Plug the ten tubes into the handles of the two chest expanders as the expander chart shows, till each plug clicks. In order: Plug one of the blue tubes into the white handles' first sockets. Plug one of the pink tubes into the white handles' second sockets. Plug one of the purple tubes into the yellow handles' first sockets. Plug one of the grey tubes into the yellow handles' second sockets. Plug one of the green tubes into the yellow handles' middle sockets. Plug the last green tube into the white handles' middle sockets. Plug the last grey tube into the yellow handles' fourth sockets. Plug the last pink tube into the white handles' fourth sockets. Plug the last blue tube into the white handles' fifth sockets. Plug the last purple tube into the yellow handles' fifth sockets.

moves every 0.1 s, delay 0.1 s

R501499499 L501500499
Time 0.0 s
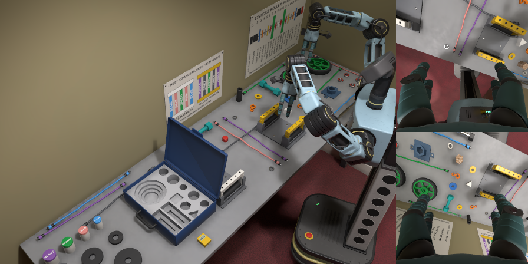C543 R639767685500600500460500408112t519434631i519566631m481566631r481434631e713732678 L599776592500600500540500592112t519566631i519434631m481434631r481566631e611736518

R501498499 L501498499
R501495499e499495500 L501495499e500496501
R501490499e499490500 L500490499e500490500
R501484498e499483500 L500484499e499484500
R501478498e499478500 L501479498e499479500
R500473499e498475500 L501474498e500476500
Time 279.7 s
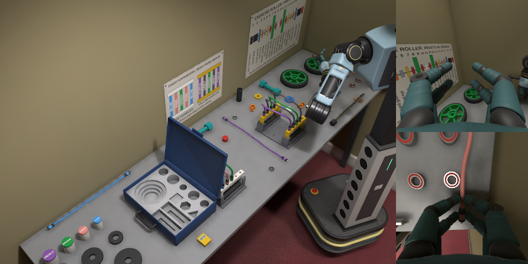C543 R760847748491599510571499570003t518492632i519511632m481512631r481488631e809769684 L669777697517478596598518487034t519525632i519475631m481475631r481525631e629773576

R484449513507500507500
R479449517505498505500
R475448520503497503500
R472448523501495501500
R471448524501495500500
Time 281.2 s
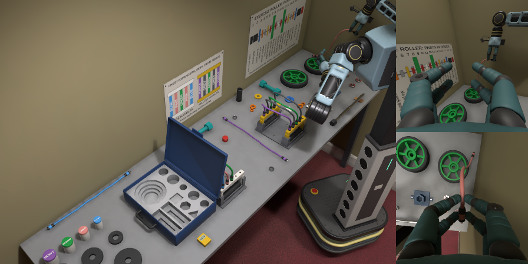C543 R727784775480596519558496581003t519492632i519511631m481512631r481488631e786754710 L669777697516479596598518487034t519525632i519475631m481475631r481525631e629773576

R477470518503496497500
R478471518503496497500
R479473517503496498500
R481476515503496498500
R486481511
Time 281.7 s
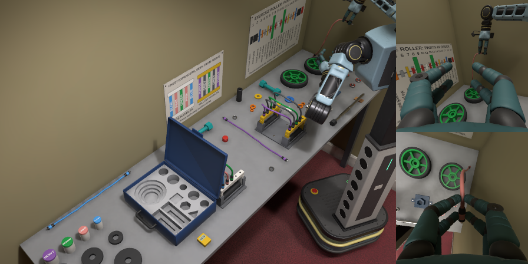C543 R717772783483596520552491585002t519492632i519511631m481512631r481488631e772743716 L669777697516478596598518487034t519525632i519475631m481475631r481525631e629773576

R491487507502498499500
R496492503
R499497500
hold
hold
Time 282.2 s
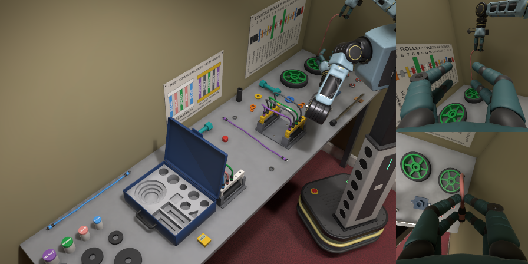C543 R713766787484596522549489586002t519492632i519511631m481512631r481488631e766738717 L669777697516478596598518487034t519525632i519475631m481475631r481525631e629773576

hold
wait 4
R501499499
hold
hold
R501497498
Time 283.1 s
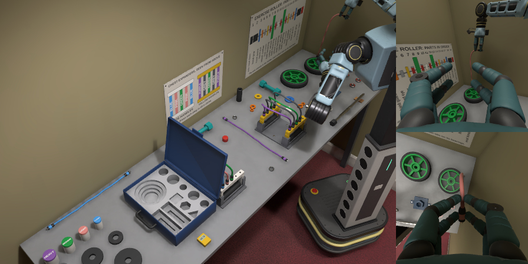C543 R713767787484596522549488586002t519492632i519510631m481512631r481488631e766738717 L669777697517478596598518487034t519525632i519475631m481475631r481525631e629773576

R501494498
R501490498 L501500499
R501487497
R502484494500499502500 L503502498
R503482490500497504500 L504504497499501500500
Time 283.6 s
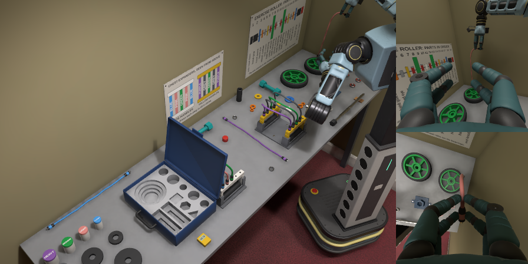C543 R713764787484596522549488586002t519492632i519510631m481512631r481488631e766737717 L669778697517478596598518487034t519525632i519475631m481475631r481525631e629773576

R505481484500496506500e518503500 L507507497499502500500
R506481479501494508500e524508498 L510509496498503499500
R508483472501492510500e531514495 L512512495497504499500
R510485466501491512500 L514515495497504499500
R511490461500489514500 L517518494496505499500
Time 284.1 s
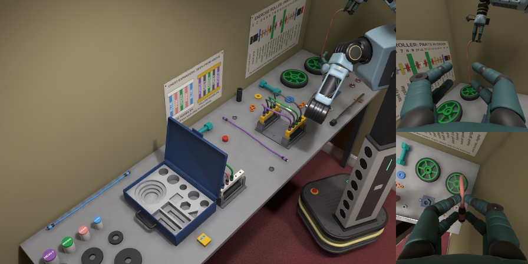C543 R715755778471593522543492590002t519492632i519510631m481512631r481488631e774739717 L673782695520481596597517483034t519525632i519475631m481475631r481525631e628773576

R512492457500488516500 L519519494496506498500
R512493455501487517500 L519520493496506498500
R513493453501487517500 L519521493496506498500
R512492452501487517500 L519521493496506498500
R512490451500487517500t500528482 L519521492495507498500
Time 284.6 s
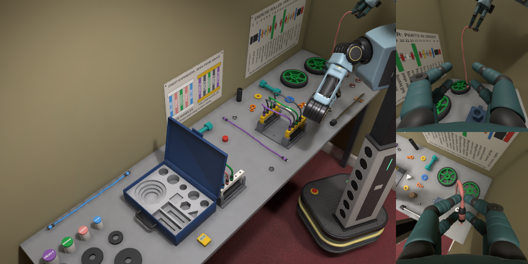C543 R720751759446583517528498596002t519492632i519510631m481512631r481488631e791751710 L681791693527486595596513474034t519525632i519475631m481475631r481525631e628775579

R511487450500487517500 L519522492495507498500
R511484449500486517500 L518522492495507498500
R510481447500486517500 L518522492495506498500
R510479446500486517500 L518522492495506498500
R510478446500487516500 L518522491496506498500
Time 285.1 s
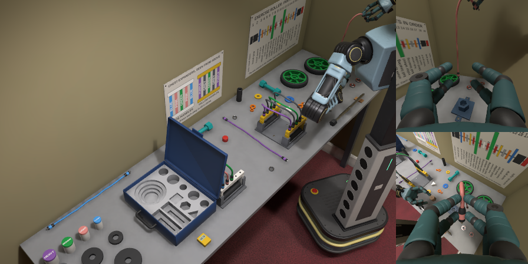C543 R724744737425566506509502600002t519492632i519510631m481512631r481488631e804760697 L689801690536491593593507465034t519525632i519475631m481475631r481525631e627776582

R510478448500487516500 L517522492496507498500
R509480453500488515500 L515520492496506499500
R507482458500489513500e496520482 L513517494496505499500
R506485465499491511500 L510514494497504499500
R504488472499493509500 L508511495497504499500
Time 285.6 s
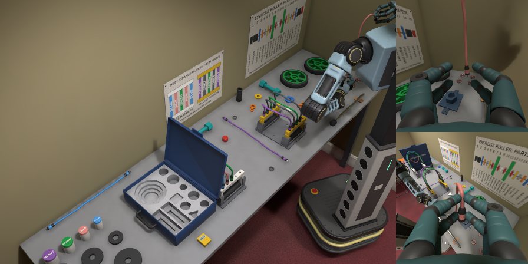C543 R728736718413549494493501600002t519492632i519510631m481512631r481488631e808769687 L696809688543495590590503457034t519525632i519475631m481475631r481525631e627779586

R503491480499495506500 L506508496
R502494486500496504500 L504505497
R501497492
hold
L500500499
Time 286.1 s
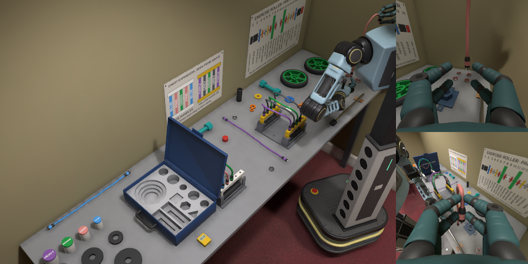C543 R730732710410541487486500599002t519492632i519510631m481512631r481488631e806772683 L699813686546497589589501454034t519525632i519475631m481475631r481525631e627780588

hold
hold
hold
hold
R499499498
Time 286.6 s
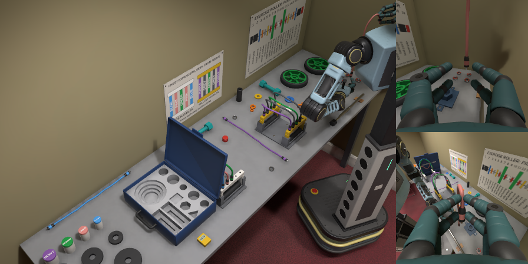C543 R730732710410541486485500599002t519492632i519510631m481512631r481488631e806772683 L699813686546497589589501454034t519525632i519475631m481475631r481525631e627780588

hold
hold
hold
hold
hold
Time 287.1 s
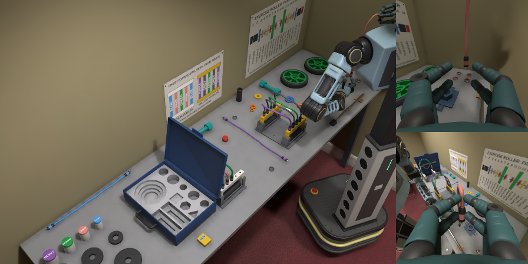C543 R730732709410541486485500599002t519492632i519510631m481512631r481488631e806772683 L699813686546497589589501454034t519525632i519475631m481475631r481525631e627780588

hold
hold
hold
hold
hold
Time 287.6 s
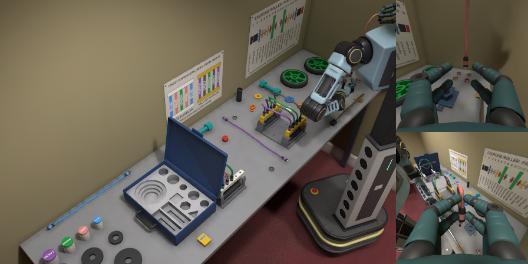C543 R730732709410541486485500599002t519492632i519510631m481512631r481488631e806772683 L699813686546497589589501454034t519525632i519475631m481475631r481525631e627780588

hold
L505497504500501499500
L511494510
L521491519
L527488526499500499500
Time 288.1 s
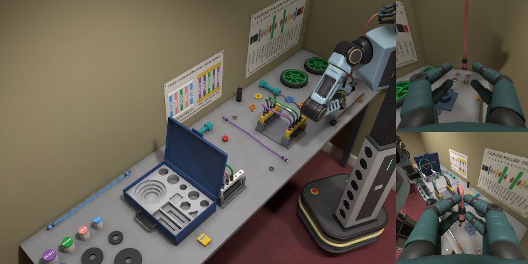C543 R729732709410541486485500599002t519492632i519510631m481512631r481488631e806772683 L700812688546497589589500454034t519525632i519475631m481475631r481525631e628781589

L527489528
L522492527
L515495520
L509497513
L504499506
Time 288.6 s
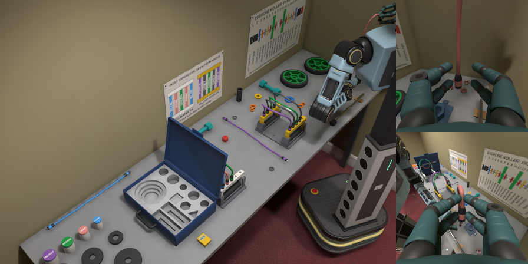C543 R730732710410541486485500599002t519492632i519510631m481512631r481488631e806772683 L711808700546497589589499454034t519525632i519475631m481475631r481525631e640787594

hold
hold
hold
L499499499t500495500i500504500m500505500r500495500
Lt500492498i500511497m500511497r500489497
L499499500t500496500i500504500m500504500r500496500
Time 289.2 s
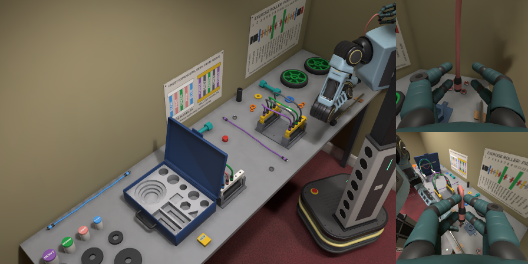C543 R730732709410541486485500599002t519492632i519510631m481512631r481488631e806772683 L712808702546497589589499454032t519524632i519476631m481475631r481524631e641788595

L498499500501500500500t500491497i500512496m500512496r500488496
Lt500501500i500498501m500498501r500502501
L498500500
hold
Lt500502501i500497501
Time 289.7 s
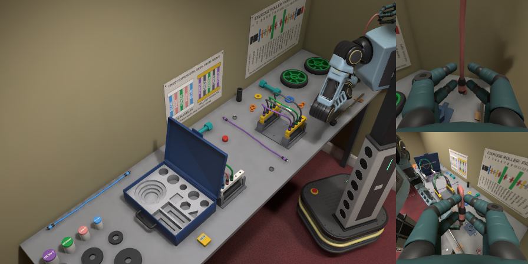C543 R730732710410541486485500599002t519492632i519510631m481512631r481488631e806772683 L711808702546497589589499454017t519517630i519484630m481484630r481516630e641788596

hold
hold
L499499499
L499499498
L500500496501500499500
L501500495
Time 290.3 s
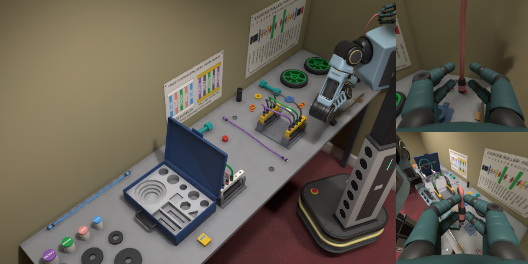C543 R730732710410541486485500599002t519492632i519510631m481512631r481488631e806772683 L711808702546497589589499454024t519521631i519480631m481480631r481520631e640788596

hold
hold
hold
Lt500495500i500505500m500505500r500495500
hold
Lt500495500i500505500m500505500r500495500
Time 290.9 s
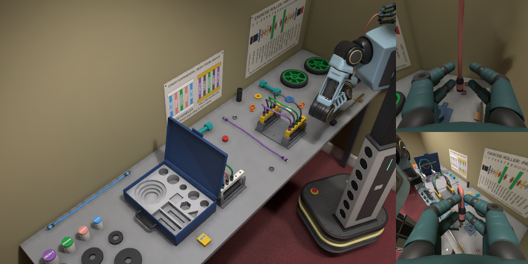C543 R730732710410541486485500599002t519492632i519510631m481512631r481488631e806772683 L711808701546496589589499454023t519520631i519481631m481481631r481519631e640788596

Lt500495500i500505500m500505500r500495500
Lt500495500i500505500m500505500r500495500
Lt500495500i500505500m500503500r500498500
Lt500495500i500505500m500500499r500501500
Lt500495500i500505500m500500499r500500499
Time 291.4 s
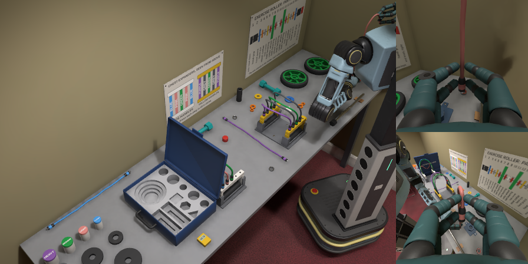C543 R730732710410541486485500599002t519492632i519510631m481512631r481488631e806772683 L711808701546496588589499454007t519511631i519488631m481486632r481514632e640788596

Lt500494499i500506499
Lt500493499i500507499
Lt500493497i500509496m500507498r500493498
Lt500483491i500525487m500523490r500477490
Lt500474484i500537475m500535479r500465479
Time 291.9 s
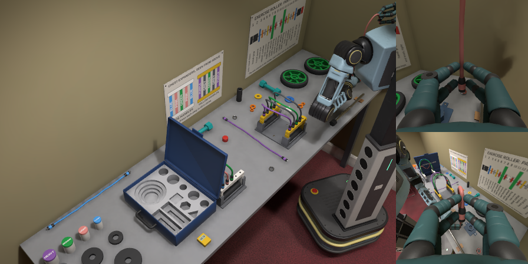C543 R730732710410541486485500599002t519492632i519510631m481512631r481488631e806772683 L711808701546496588589499454004t519509633i519489633m481486631r481514631e640788596

Lt500471481i500540470m500538474r500463474
hold
hold
R497503499501500501500 L496499494501501498500
R495508501501500502500 L491498487501502497500
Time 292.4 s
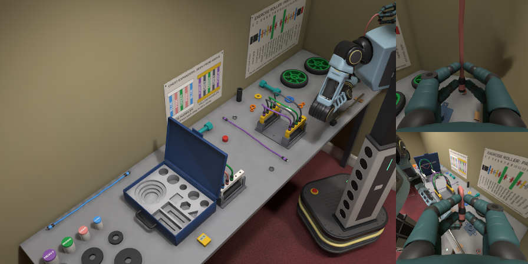C543 R730732709410541486485500599002t519492632i519510631m481512631r481488631e806772683 L711808701546496589589499454002t519509632i519490632m481488631r481512630e640788596

R490517503502500503500 L482497476503503494500
R485526505503500504500 L475496466505504492500
R481534506505500506500 L468494457507505489500
R479538507506500506500 L463494451508506488500
R478540508506500506500 L462493449508506487500
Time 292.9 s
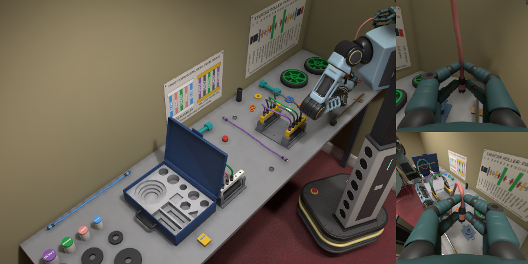C543 R725740712408536487485496599002t519492632i519510631m481512631r481488631e803778677 L704807690549487586586494449002t519509632i519490632m481488631r481512630e627782594

R478540509506500506500 L462493450508505488500r500464475
R478537509506500505500 L466493456505501490500
R479532508506500504500e484511484 L470493463502496493500
R479526507507500503500 L475493473498489497500
R480522507507501501500 L479494481495484500500
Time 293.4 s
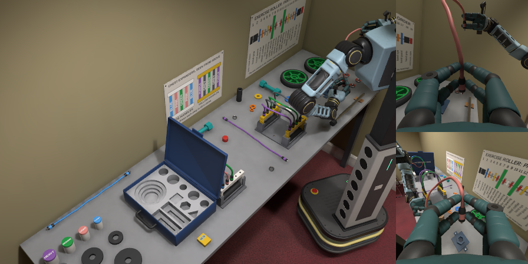C543 R715757716405528490485486598002t519492632i519510631m481512631r481488631e797785666 L688803670550473582582485445002t519509632i519490632m481488631r481512630e613770590

R479520506507501500500 L482494486493481502500
R480519506507501500500 L483494488492480503500
R480518507507501500500 L484493489491480503500
R480517507507501500500 L484494489491480503500
R481516506507501500500 L485494490491481503500
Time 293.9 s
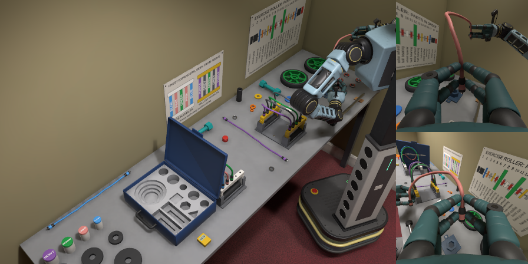C543 R705767719404527493486476596002t519492632i519510631m481512631r481488631e791788665 L679801664527483595594483471002t519509632i519490632m481488631r481512630e613763580

R483514505506501501500 L486495491492483503500
R488511504505501501500 L490496493494487502500
R492507503 L493497495496491501500
R496503501502500500500 L497499498498495501500
hold
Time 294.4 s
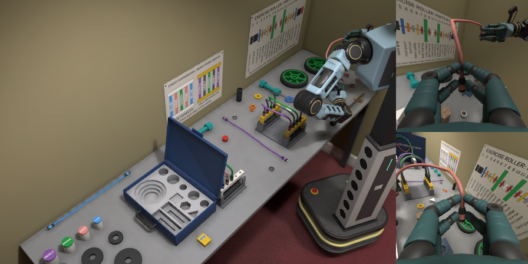C543 R698773721404527496487468594002t519492632i519510631m481512631r481488631e788789664 L673799660505495600599484495002t519509632i519490632m481488631r481512630e615760574

L500500499500499500500
L501499499
hold
hold
hold
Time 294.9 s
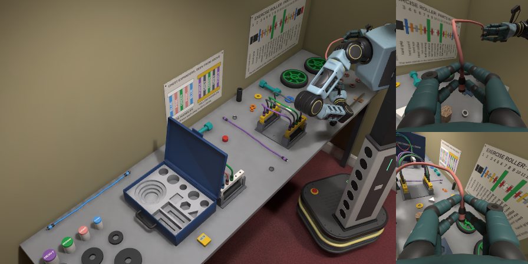C543 R698773722404527496487467593002t519492632i519510631m481512631r481488631e788789664 L673799660502496600599484497002t519509632i519490632m481488631r481512630e616760573

R501500500 L501500500
hold
L501500500
R501500500
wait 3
B499503503
B496511511
B491523524
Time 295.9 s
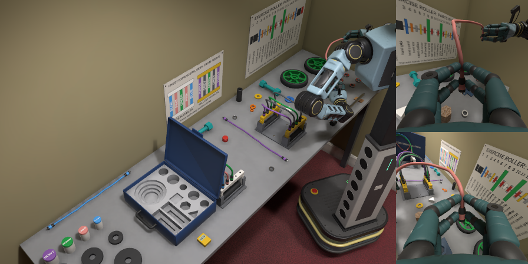C543 R697773722404527496487467593002t519492632i519510631m481512631r481488631e787789664 L672799660502496600599484497002t519509632i519490632m481488631r481512630e616760573

B486534536
B482543546
L497500496 B478551554
B476556560
B475557562
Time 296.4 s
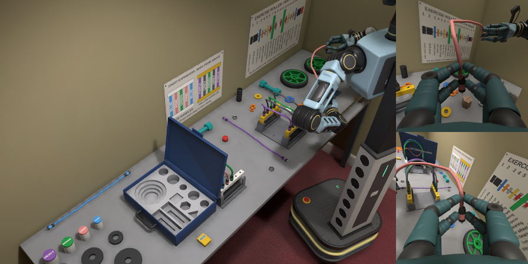C543 R671773706405527484475467591002t519492632i519510631m481512631r481488631e764789659 L654799642490496599598484509002t519508632i519490632m481488631r481512630e607760544

B475556562
B477554558
B479548552
B483540544
B487531533
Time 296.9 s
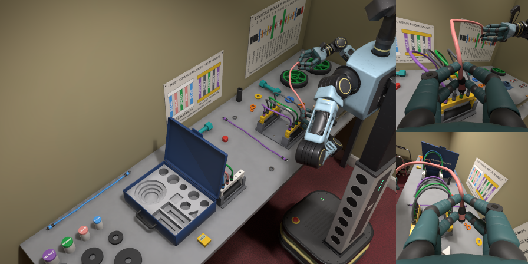C543 R625773665412527461454467582001t519492632i519510631m481512631r481488631e730789645 L624799598466496594593484533002t519508632i519490632m481488631r481512630e603760497

B492520521
B497509509
B501507507
B502515515
B503526527
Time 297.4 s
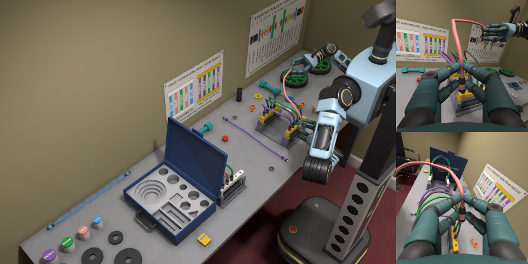C543 R614773651415527455448467579001t519492632i519510631m481512631r481488631e719789638 L618799585459496591590484540002t519508632i519490632m481488631r481512630e604760482

B503537537
B503546545
B504553552
B504557557
B504559559
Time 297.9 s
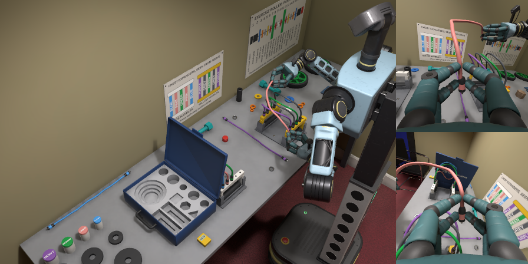C543 R585773626423527443437467570001t519492632i519510631m481512631r481488631e692789629 L599799561446496584583484553002t519508632i519490632m481488631r481512630e601760457

B504558558
B503556555
B503551551
B503544544
B503535535
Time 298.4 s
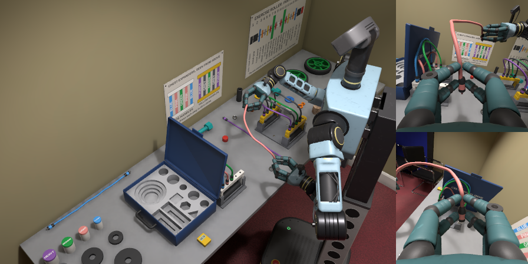C543 R551773583437527428423467555001t519492632i519510631m481512631r481488631e655789609 L579799522429496571570484569002t519508632i519490632m481488631r481512630e603760422

B502525525
B502514514
hold
hold
hold
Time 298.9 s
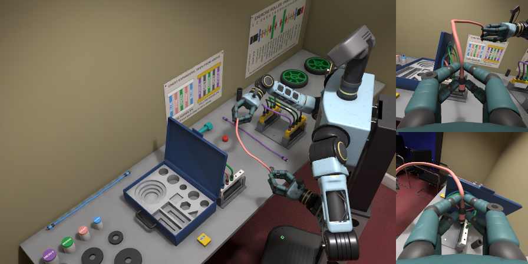C543 R541773565443527423419467548001t519492632i519510631m481512631r481488631e643789599 L574799507424496565564484575002t519508632i519490632m481488631r481512630e606760408

hold
hold
hold
hold
hold
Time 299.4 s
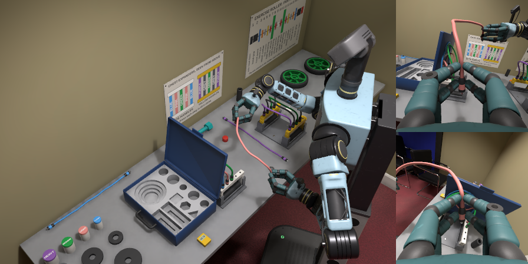C543 R542773565443527423419467549001t519492632i519510631m481512631r481488631e643789599 L574799507424496565564484575002t519508632i519490632m481488631r481512630e606760408

R498504501499501500500 L498501504499498500500
R494510500497502500500 L493503508499496500500
R488520500494505500500 L486506515498492501500
R482530501491507499500 L479510522497488501500
R476539502489510499500 L473513530495485501500
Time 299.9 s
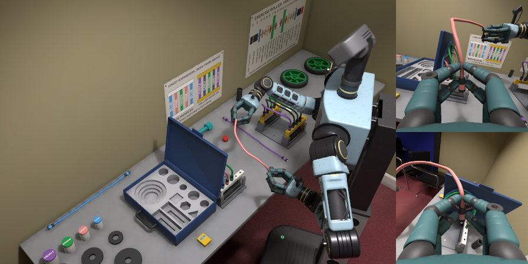C543 R539776565441525423420469552001t519492632i519510631m481512631r481488631e643789597 L571800510421496561561485578002t519508632i519490632m481488631r481512630e608763411

R472546502487511499500 L468515536494482500500
R469550502486512499500 L466516539494481500500
R468551502486513499500 L465516539494480500500
R468551501486513499500 L464517539494480500500
R469550501486513499500 L465517538494481500500
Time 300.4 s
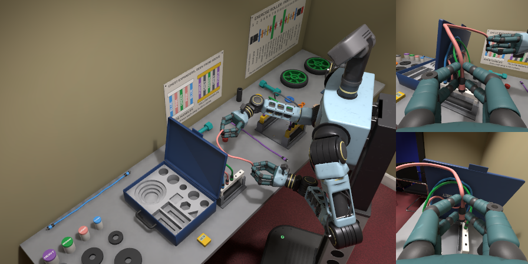C543 R526795566430511430429482568001t519492632i519510631m481512631r481488631e639792587 L557807524407498538538493592002t519508632i519490632m481488631r481512630e620781433

R473548501488511499500 L470519533494484500500
R479544500491509498500 L476520527495487499500
R486536499494507499500 L484520518497491499500
R492528499496505499500 L491518510
R497519499 L497514504499498499500
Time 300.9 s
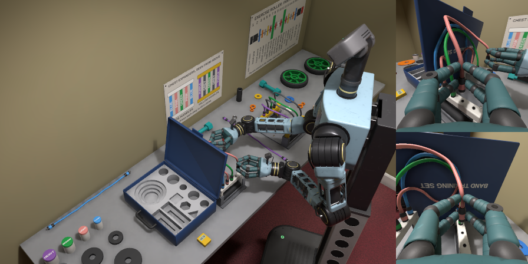C543 R515815567420500440440496580001t519492632i519509631m481512631r481488631e628791578 L543816537401499514514500599002t519508632i519490632m481488631r481512630e619790460

R500512499 L500510501
hold
L501502500500500500500
R500500500
hold
